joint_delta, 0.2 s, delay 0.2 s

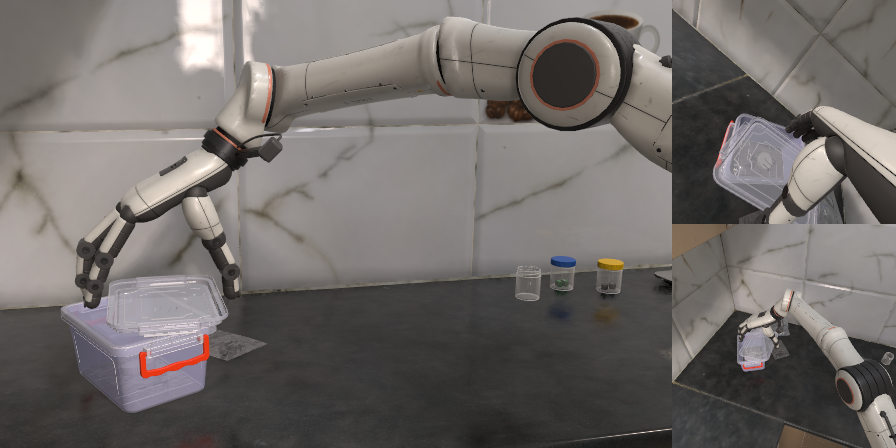R joints -41 56 44 17 69 -87, 581 623 113, 2 5 -100, -9 99 5, 136, tips 22 -23 171, 30 155 173, 5 157 174, -18 157 169, -39 152 143. Torso joints 502. Camera -310 578 395, 96 -20 -22, -21 -98 0

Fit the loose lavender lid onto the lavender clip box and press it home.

R525449603645445404500t499500499i500500500m500500500r500500500l500502499
